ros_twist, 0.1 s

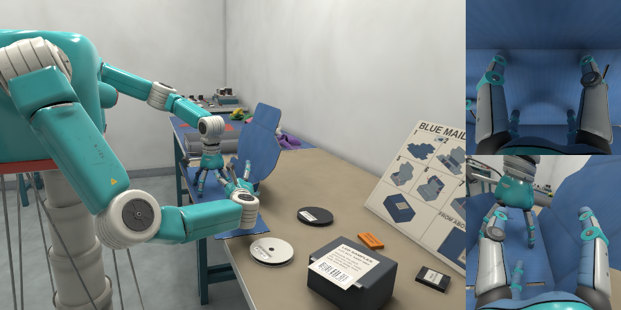R 487 -114 866, 30 95 -7, 84 -30 -45, 126, tips 0 -73 123, 73 0 123, 0 71 124, -62 0 127. L 444 7 812, 0 0 -100, -64 77 0, 126, tips 0 72 123, 72 0 123, 0 -73 123, -73 0 123. Base. Camera 155 -936 1229, 34 89 -29, 93 -36 0

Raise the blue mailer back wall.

right_twist: {linear: {x: 0.000, y: 0.000, z: 0.000}, angular: {x: 0.00, y: 0.00, z: 0.00}}
right_gripper: {position: 0.115}
right_thumb: {thumb_x: 0.000, thumb_y: 0.000, thumb_z: 0.000}
right_index: {index_x: 0.000, index_y: 0.000, index_z: 0.000}
right_middle: {middle_x: 0.000, middle_y: 0.000, middle_z: 0.000}
right_ring: {ring_x: -0.018, ring_y: 0.000, ring_z: -0.011}
left_twist: {linear: {x: 0.000, y: 0.000, z: 0.000}, angular: {x: 0.00, y: 0.00, z: 0.00}}
left_gripper: {position: 0.117}
left_thumb: {thumb_x: 0.000, thumb_y: 0.014, thumb_z: -0.006}
left_index: {index_x: 0.000, index_y: 0.000, index_z: 0.000}
left_middle: {middle_x: 0.000, middle_y: 0.004, middle_z: 0.009}
left_ring: {ring_x: 0.000, ring_y: 0.000, ring_z: 0.000}
cmd_vel: {linear: {x: 0.000, y: 0.000}, angular: {z: 0.00}}
